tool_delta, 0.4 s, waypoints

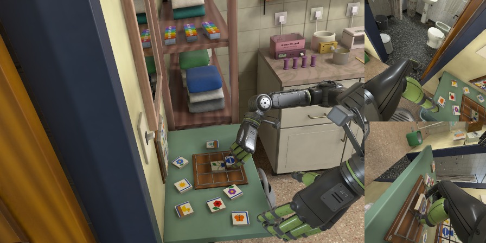R 99 701 802, -66 75 -1, 3 1 -100, 28, tips 15 16 124, 15 74 125, 6 45 63, -10 43 56, -22 42 51. L 139 453 396, -37 66 65, 69 -27 67, 96, tips 15 12 123, 21 -106 124, 4 -106 125, -13 -107 122, -28 -104 102. Base. Camera 738, -7 54 84, 99 12 0

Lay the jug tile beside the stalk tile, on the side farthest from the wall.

R502501504500501500485t501511499i501490498m500500500r500500500l500500500 L500500500 B500500500
